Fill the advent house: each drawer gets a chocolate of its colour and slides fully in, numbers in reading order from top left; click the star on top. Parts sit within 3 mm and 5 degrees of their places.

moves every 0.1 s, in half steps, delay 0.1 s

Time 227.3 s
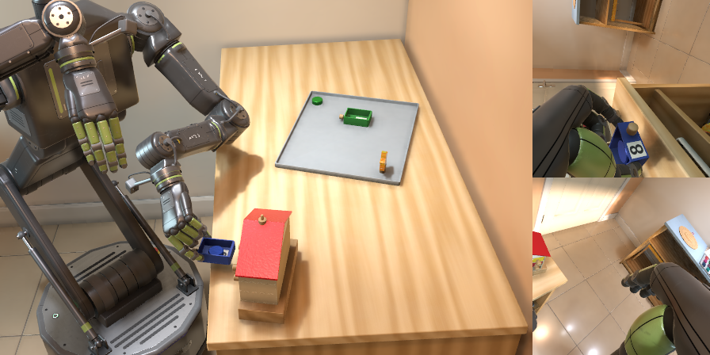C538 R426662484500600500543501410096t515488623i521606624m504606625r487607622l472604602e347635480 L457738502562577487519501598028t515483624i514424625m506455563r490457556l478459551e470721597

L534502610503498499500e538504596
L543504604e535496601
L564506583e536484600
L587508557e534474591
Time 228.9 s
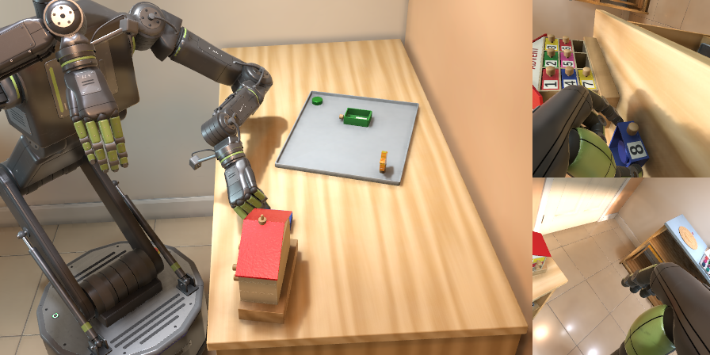C538 R426662484500600500543500410096t515488623i521606624m504606625r487607622l472604602e347635480 L487747530562577489517500599035t514488624i515419625m506455563r490457556l478459551e482717632

Lt501500500i500499500m500502507r500502506l501502506
Lm500500506r500501504l500501503
Lm500499504
Lm500499503r500500502l500500502
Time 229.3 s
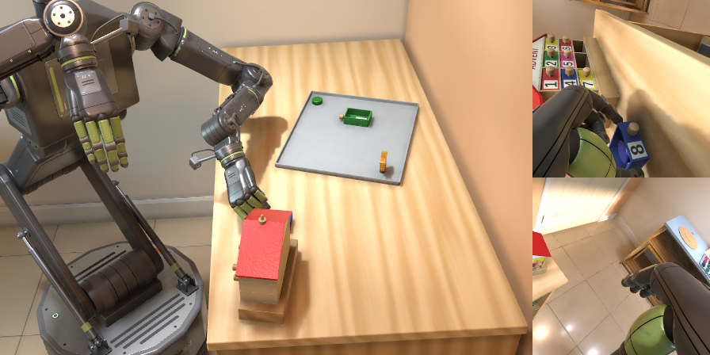C538 R426662484500600500543500410096t515488623i521606624m504606625r487607622l472604602e347635480 L487747530562577489517500599036t515489624i515417625m506457572r490459562l478460556e482717631

Lr500500502
Lr500500502
Lr500500502l501500501
L494484501
L491468499l500500501
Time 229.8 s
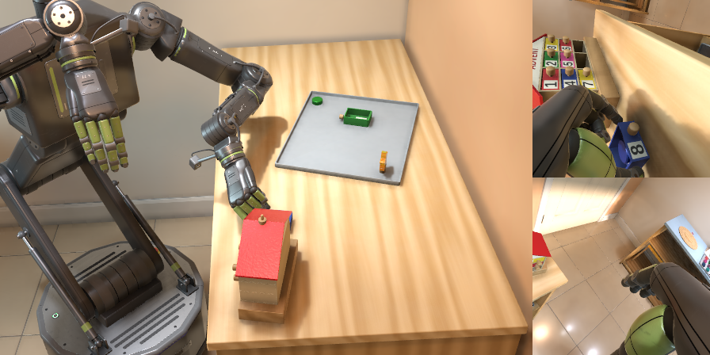C538 R426662484500600500543500410096t515488623i521606624m504606625r487607622l472604602e347635480 L487747530562578489517500599036t515489624i515417625m506456574r490459565l479460558e482717631

L503450488500502500500r500500501
L521448483
L537474506500504500500
L543504537498504499500
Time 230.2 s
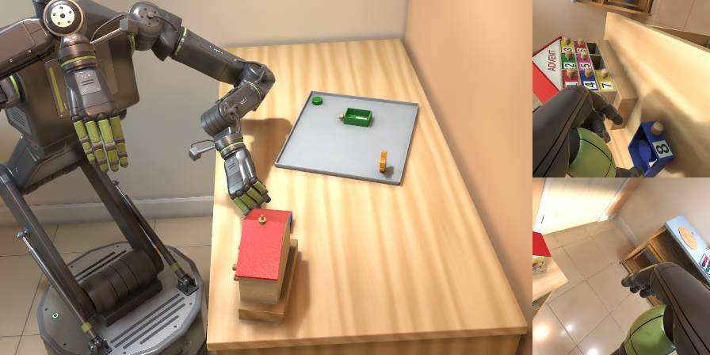C538 R426662484500600500543500410096t515488623i521606624m504606625r487607622l472604602e347635480 L490738528562577489518500598036t515489624i515417625m506456574r490459566l478460559e485713630

L528518551
L509520547499502497500
L501514527
L499504509
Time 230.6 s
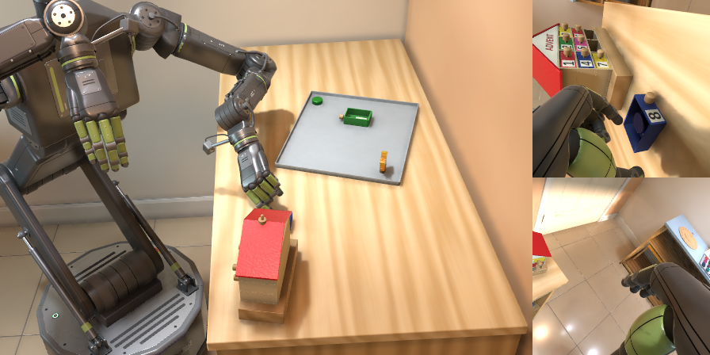C538 R426662485500600500544500410096t515488623i521606624m504606625r487607622l472604602e347635480 L495742537563577487520500598036t515489624i515417625m506456574r490459566l478460559e484711641

hold
hold
hold
hold
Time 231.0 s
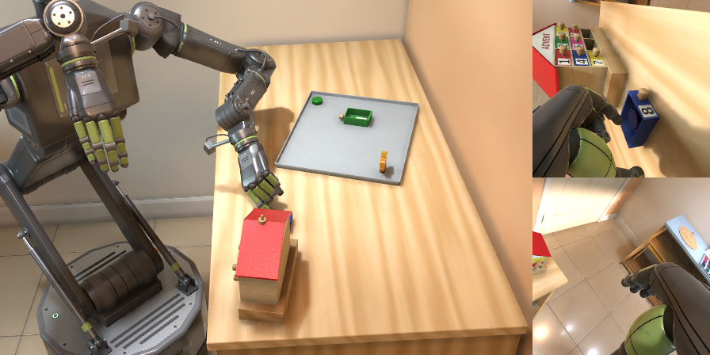C538 R426662484500600500543500410096t515488623i521606624m504606625r487607622l472604602e347635480 L495742537563576487520500598036t515489624i515417625m506456574r490459566l478460559e484711641

L497508501
L497516501499498502500
L499518502
L499512502
L499508504
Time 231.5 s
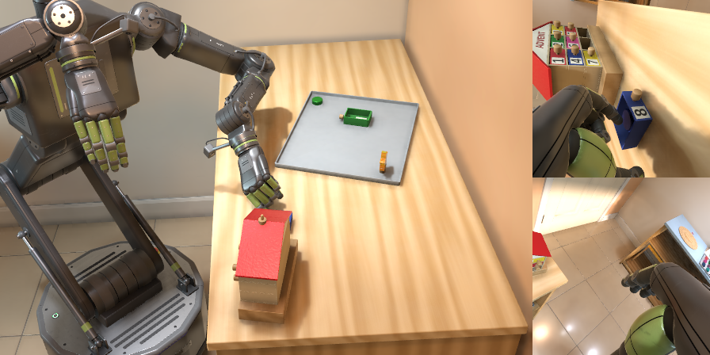C538 R426662484500600500543500410096t515488623i521606624m504606625r487607622l472604602e347635480 L495746537563577487519500598036t515489624i515417625m506456574r490459566l478460559e483713641

L500502507
L500500507
Li501501500
L499500502
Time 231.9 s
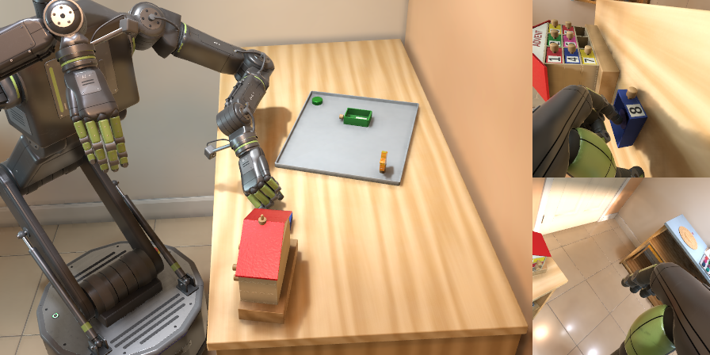C538 R426662484500600500543500410096t515488623i521606624m504606625r487607622l472604602e347635480 L495746538563577487520501598037t515489624i514417625m506456574r490459566l478460559e483713642

Li501502500
L499498502
L497484501
L493472495i501502501
L477470480
L459480465i500499500
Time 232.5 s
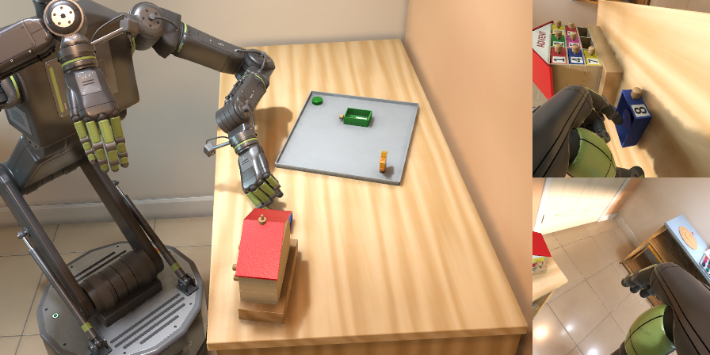C538 R427662484500600500543500410096t515488623i521606624m504606625r487607622l472604602e347635480 L494743538563577487519500598036t515489624i515419626m506456574r490459566l478460559e484712640

L459488465
L469492474
L483494489
L494496498
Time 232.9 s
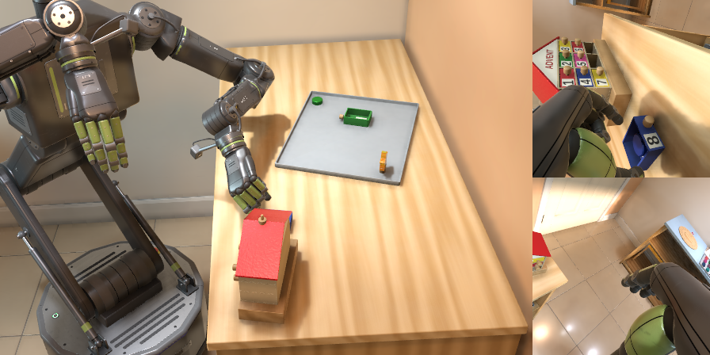C538 R426662484500600500543501410096t515488623i521606624m504606625r487607622l472604602e347635480 L487741531563577487520500598036t515489624i515418625m506456574r490459566l478460559e483715632

hold
hold
hold
hold
L504512498
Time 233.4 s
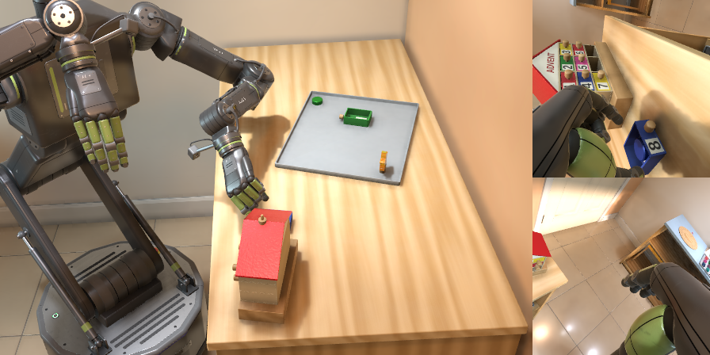C538 R426662484500600500543500410096t515488623i521606624m504606625r487607622l472604602e347635480 L487741531563577487520500598036t515489624i515417625m506456574r490459566l478460559e483715632

L507526497501500498500t500494500i500506500e497504501
L504532498t500497500i500502500e496506502
L501528498t500490499i500509499m500500498r500500498l501500499
L499518502t500496500i500505500m500500501r499500500l501501500
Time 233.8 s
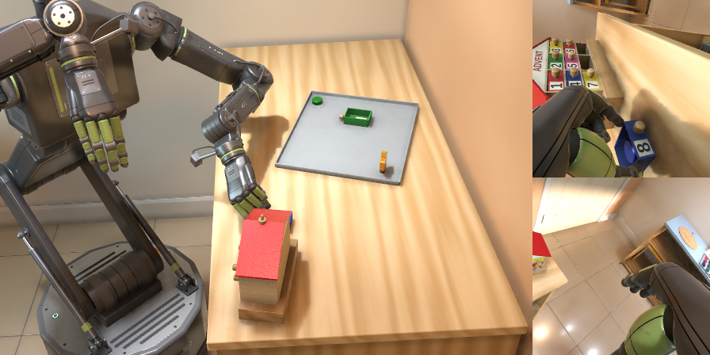C538 R426662484500600500543500410096t515488623i521606624m504606625r487607622l472604602e347635480 L488747530563577488520500598031t515485624i515421625m506456574r490459566l479460559e482717632

Lt500496500i500505500m499500500
Lt501487498i501514498m500500498r500500498l500500498
Lt502478496i502522496
Lt502477495i503522495m500500497r500500497l501500497
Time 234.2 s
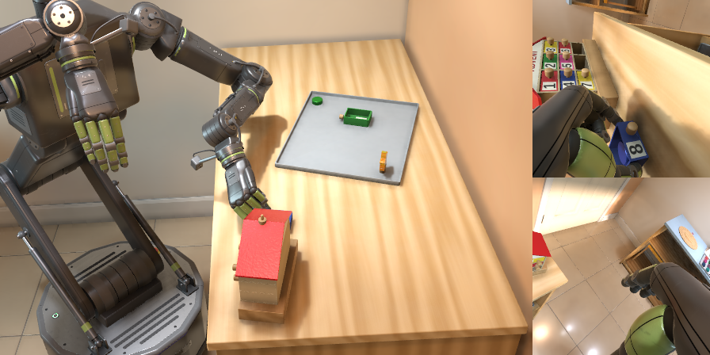C538 R426662484500600500543500410096t515488623i521606624m504606625r487607622l472604602e347635480 L488748530563577488520500598028t515483624i514423625m506456572r490460564l479461557e482717632

Lt502476495i503524495m500500497r500500497l501499498
L500494500t502476495m500500497l501499498
L497476501m500500497r500500497l500500498
L493458500m500500497l500500498
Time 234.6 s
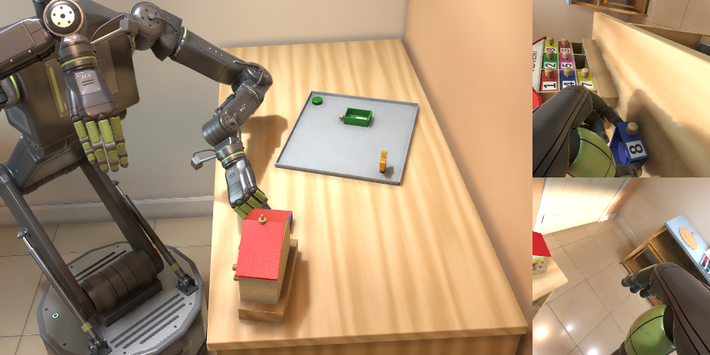C538 R426662484500600500543500410096t515488623i521606624m504606625r487607622l472604602e347635480 L488746530563577488520500598028t515483624i515424625m506456568r490460561l479460555e482717632

L467450492m500500497r500499497l500500498
L436452480498500499500
L413470467m500500497r500499498l500499498
L405488454
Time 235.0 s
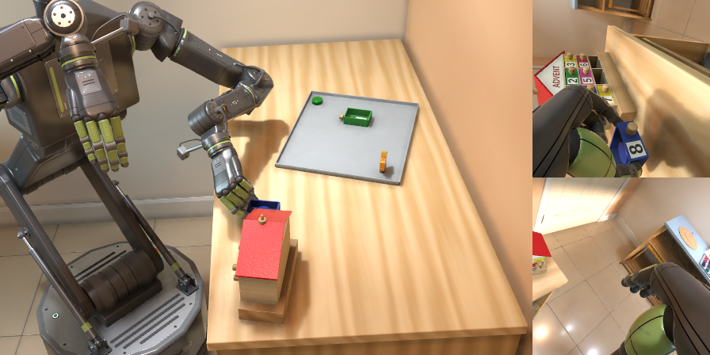C538 R426662484500600500543500410096t515488623i521606624m504606625r487607622l472604602e347635480 L476738526563576487520500598028t515483624i515424625m506456565r490459558l479460552e481718623

L414498434
L431498417499500497500m500499499r499499499l500499499
L446498405e460500395
L460498400e461488401
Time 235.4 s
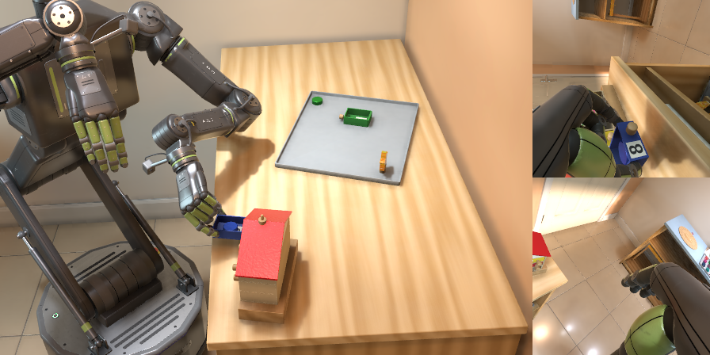C538 R426662484500600500543500410096t515488623i521606624m504606625r487607622l472604602e347635480 L461737509564575487519500598028t515483624i515424625m506456563r490458556l478458551e472721601

L478498400
L497498408498500499500
L519498438
L530496470
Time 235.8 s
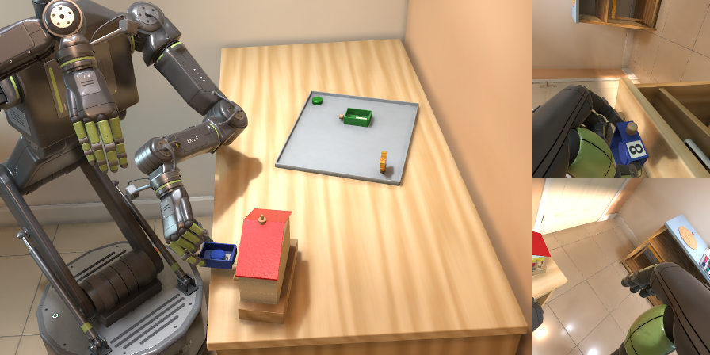C538 R426662484500600500543501410096t515488623i521606624m504606625r487607622l472604602e347635480 L459737490565575488519499598028t515483624i515424625m506455563r490458556l478458551e466718585

L526496491
L512498501
hold
hold
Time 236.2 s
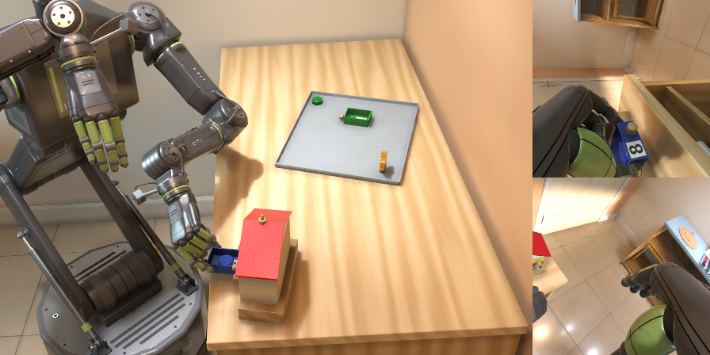C538 R426662484500600500543500410096t515488623i521606624m504606625r487607622l472604602e347635480 L462737488565575487519500598028t515483624i515424625m506455563r490458556l478458551e466717585

L503500502498500499500
L509502501497498498500
L512502501
L514500500
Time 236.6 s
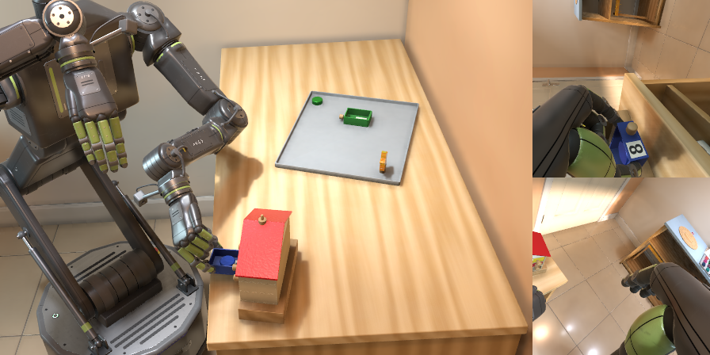C538 R426662484500600500543500410096t515488623i521606624m504606625r487607622l472604602e347635480 L464738488566574487518501598028t515483624i515424625m506455563r490458556l478458551e467717586

L517498500
L514496500
L507496500
hold
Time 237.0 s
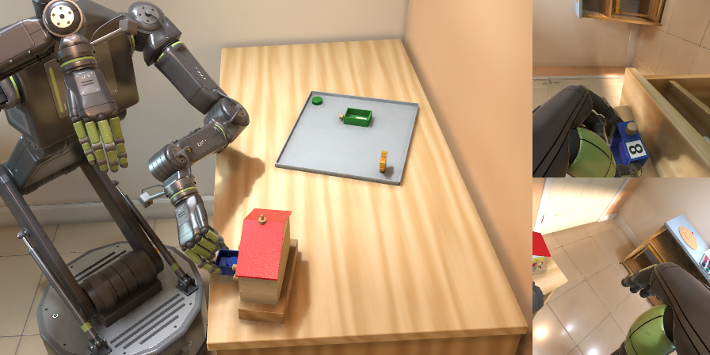C538 R426662484500600500543501410096t515488623i521606624m504606625r487607622l472604602e347635480 L466738488566574487518501598028t515483624i515424625m506455563r490458556l478458551e467717586

hold
hold
L517498500
L536500498
L538500497
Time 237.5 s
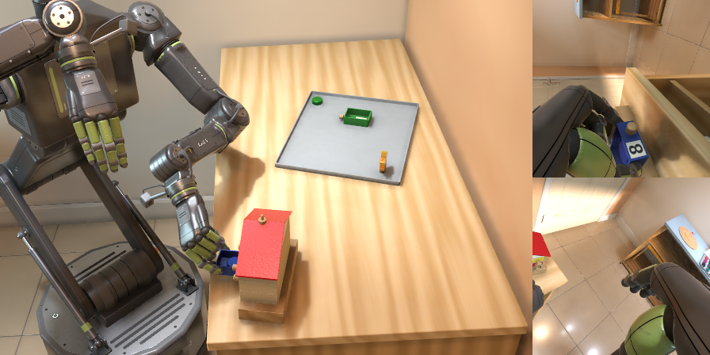C538 R426662484500600500543500410096t515488623i521606624m504606625r487607622l472604602e347635480 L469738487566574487518501598028t515483624i515424625m506455563r490458556l478458551e468716587

L528498498t501481497i502518497r500499500
L516496499t501494499i501506499
Lt500501500i500499500r500501500
Lt500503500i500497500r500501500
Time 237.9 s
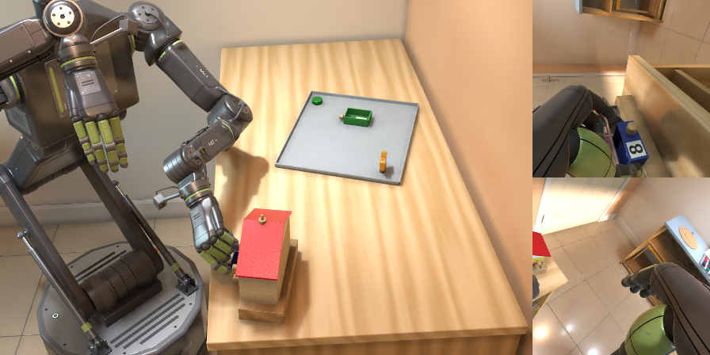C538 R426662484500600500543501410096t515488623i521606624m504606625r487607622l472604602e347635480 L474738486566574487518501598030t515484624i515423625m506455563r490457556l478458551e469715587

Lt500505500i500496500
Li500496500m500501505r500500503l500502504
Lm500502507r500501504l500501503
Li500499500m500501508r500501507l501502506
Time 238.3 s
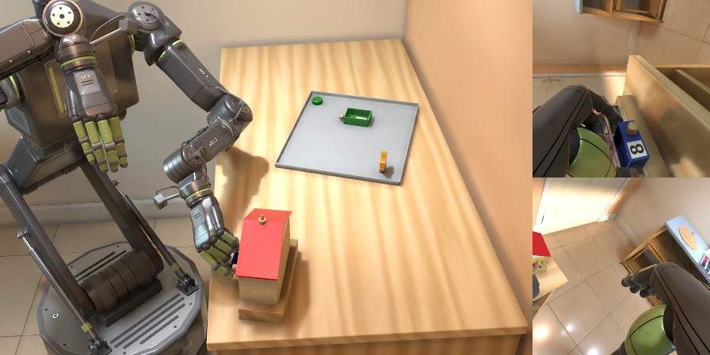C538 R426662484500600500543500410096t515488623i521606624m504606625r487607622l472604602e347635480 L474738486566574487518501598036t515489624i515418626m506456566r490459558l478460553e469715587

L495498504m500500506l501500503
L479500510502502501500t500499500m500499504r500500504l500500503
L463502518r500500502l500500502
L460504533501502498500m500500501r500500502l501501503
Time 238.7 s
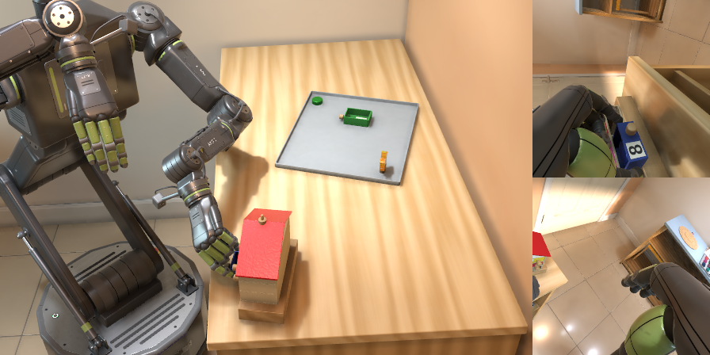C538 R426662484500600500543501410096t515488623i521606624m504606625r487607622l472604602e347635480 L471738487565574487519501598037t515489624i515418626m506457573r490459564l478460557e469716588

L471506546500500493500m500500501l501500501
L495502535l500500501
L515500517
L532498503e516488509
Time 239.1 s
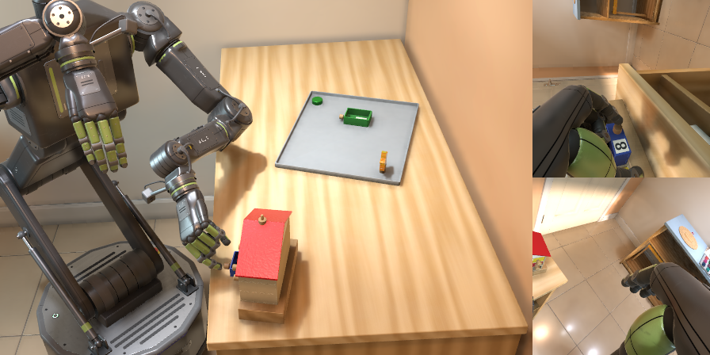C538 R426662484500600500543500410096t515488623i521606624m504606625r487607622l472604602e347635480 L467739494568572486520500598036t515488624i515418626m506456574r490460566l478461559e470719592

L539498495
L532496495
L523498499
hold
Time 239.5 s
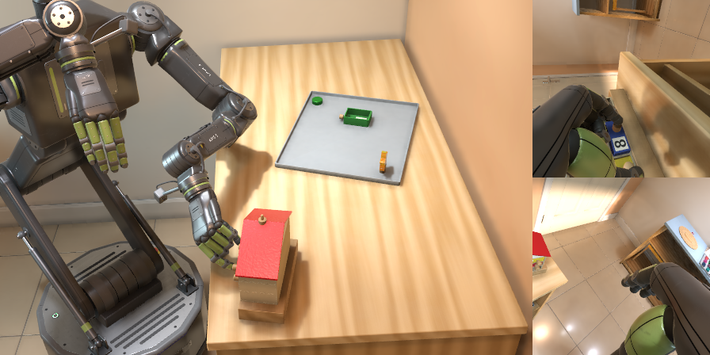C538 R426662484500600500543501410096t515488623i521606624m504606625r487607622l472604602e347635480 L474740493568572487519500598036t515488624i515418626m506456574r490460566l478461560e472717593

hold
L488496504
L474494506
L468494507
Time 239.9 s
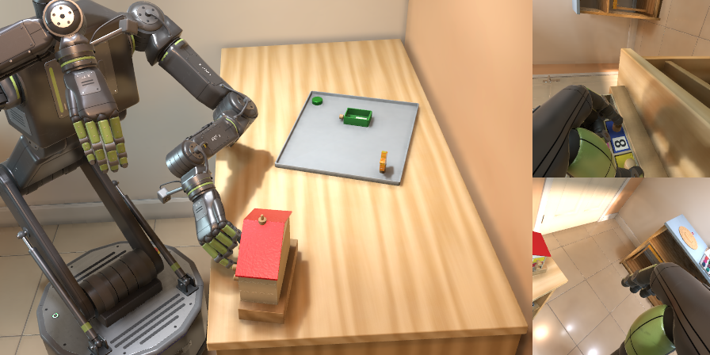C538 R426662484500600500543500410096t515488623i521606624m504606625r487607622l472604602e347635480 L473739494568572487519500598036t515488624i515418626m506456574r490460566l478461560e472717593

L473496508
L484498506
L493498503
hold
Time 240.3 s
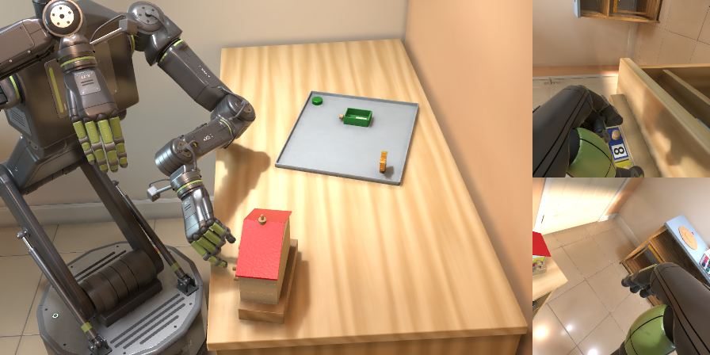C538 R426662484500600500543500410096t515488623i521606624m504606625r487607622l472604602e347635480 L469739494568572487519500598036t515488624i515418626m506456574r490460566l478461560e471718593

hold
L507498524501498503500t500495500i500505500
L517496553500496507500
L528498580500496510500i500505500
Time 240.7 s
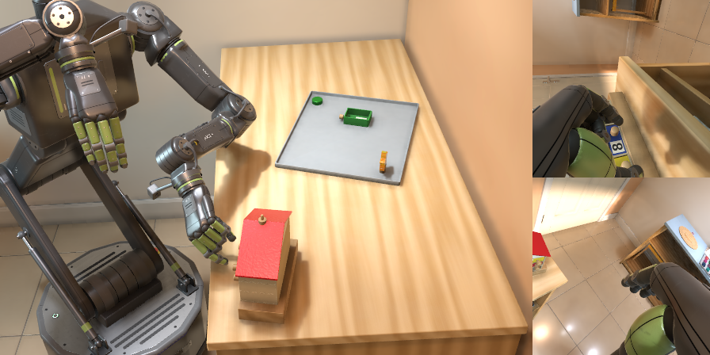C538 R426662484500600500543501410096t515488623i521606624m504606625r487607622l472604602e347635480 L470739499566574488518500598031t515485624i515421626m506456574r490460566l478461560e473719597

L537498598499494512500t500499500
L541498613500494514500t500492499i501509499m500500498r500500499l501500499e538496608
L541498620500492517500t500497500i500504500m500500499r500501500l501500500e537486620
L543498621500492517500t501490499i501511498m500500498r500500498l501500498
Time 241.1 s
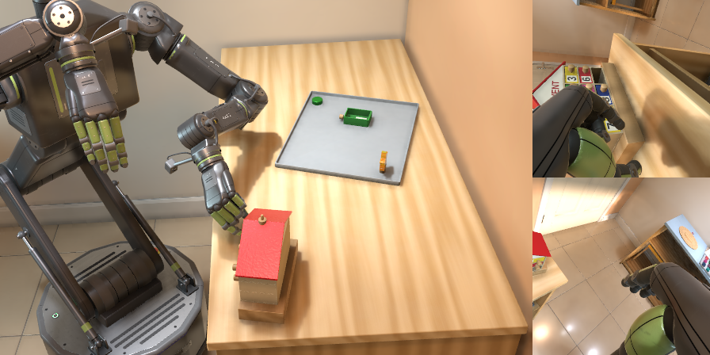C538 R426662484500600500544500410096t515488623i521606624m504606625r487607622l472604602e347635480 L478739523558581490514502599022t515479624i515428625m506456573r490460566l479461559e480718620

L545498623501492516500t500502500i500497500m500500501r500500501l500500501
L545498623501492516500r500500501l500500501
L543498621500492517500t499505501i499493501m500500502
L543498621499492516500
